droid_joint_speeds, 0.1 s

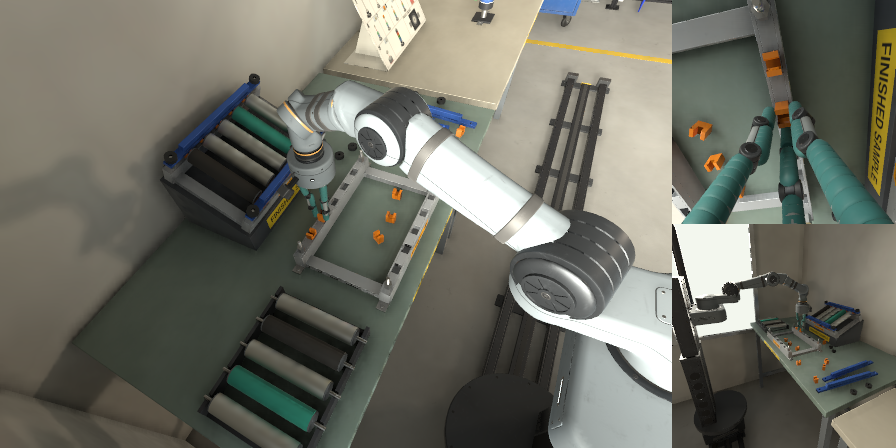R joints -2 19 69 49 -21 73 21, 695 -139 74, -1 0 -100, 85 53 -1, 19. Torso joints 865. Base. Camera 328 325 799, 35 -49 -80, -88 -47 -10

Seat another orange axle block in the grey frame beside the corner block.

[-0.01, 0.01, 0.04, 0.00, 0.02, -0.05, 0.02, 0.90, 0.000, 0.000, 0.000, 0.00]
